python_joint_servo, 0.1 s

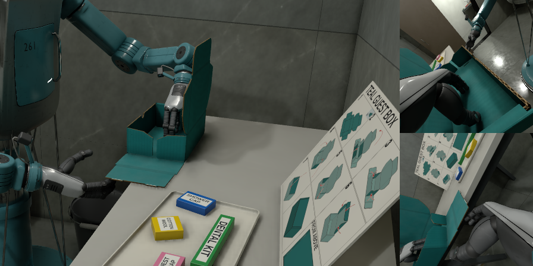R joints -24 21 -2 111 105 -22 25, 379 -174 2, 43 90 11, 80 -32 -51, 73, tips 15 3 125, 21 91 126, 4 90 125. L joints 51 22 -44 85 71 -79 -51, 495 70 17, 1 0 -100, 1 100 0, 58, tips 15 -11 124, 21 -83 125, 4 -83 125. Torso joints 268. Camera 746 -1101 456, -14 93 -34, 98 17 7
right.servo_j([-0.419, 0.365, -0.040, 1.941, 1.840, -0.389, 0.436])
right.gripper.move(0.073)
right.move_thumb(0.015, 0.003, 0.125)
right.move_index(0.021, 0.091, 0.126)
right.move_middle(0.004, 0.090, 0.125)
left.servo_j([0.892, 0.376, -0.765, 1.485, 1.244, -1.386, -0.888])
left.gripper.move(0.058)
left.move_thumb(0.015, -0.011, 0.124)
left.move_index(0.021, -0.083, 0.125)
left.move_middle(0.004, -0.083, 0.125)
torso.move(0.268)

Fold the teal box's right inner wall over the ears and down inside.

right.servo_j([-0.376, 0.485, -0.094, 1.973, 1.727, -0.337, 0.544])
right.move_middle(0.004, 0.091, 0.125)
left.servo_j([0.878, 0.368, -0.780, 1.451, 1.224, -1.368, -0.905])
left.gripper.move(0.059)
left.move_thumb(0.015, -0.014, 0.125)
left.move_index(0.020, -0.090, 0.126)
left.move_middle(0.003, -0.085, 0.126)
torso.move(0.267)
